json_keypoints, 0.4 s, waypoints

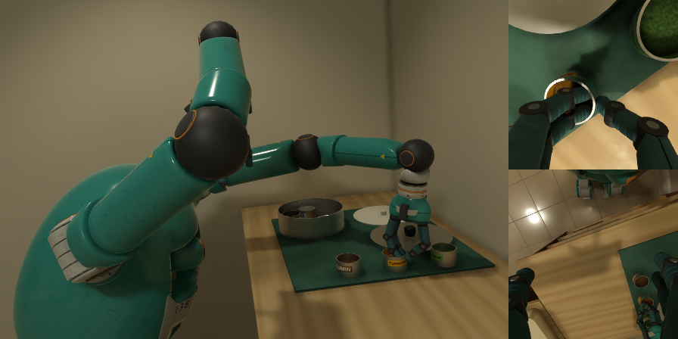R 299 -54 312, 0 0 -100, 0 100 0, 126, tips 0 -75 146, 12 74 147, -12 74 147. L 623 139 46, -12 6 -99, 86 -49 -13, 1, tips 0 9 145, 12 -9 146, -12 -9 146. Base. Camera 531 -819 476, -24 95 -21, 97 22 -10
{"right": {"points": [299.1, -54.3, 431.7, 299.1, -127.3, 311.7, 299.2, 18.8, 311.7], "thumb": [0.0, -74.9, 145.6], "index": [11.5, 73.6, 146.7], "middle": [-11.5, 73.6, 146.7]}, "left": {"points": [637.1, 131.5, 165.4, 632.2, 133.6, 45.0, 614.2, 143.8, 47.8], "thumb": [0.0, 9.2, 145.4], "index": [11.5, -8.9, 146.0], "middle": [-11.5, -8.8, 146.1]}, "base": [0.0, 0.0, 0.000]}

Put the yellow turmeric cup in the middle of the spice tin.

{"right": {"points": [299.1, -54.3, 431.8, 299.1, -127.3, 311.8, 299.2, 18.8, 311.8]}, "left": {"points": [637.0, 131.5, 189.4, 631.8, 133.8, 69.1, 614.6, 143.6, 71.7], "thumb": [0.0, -17.0, 129.8], "index": [11.5, 11.2, 135.8], "middle": [-11.5, 11.2, 136.0]}, "base": [0.0, -0.1, 0.000]}
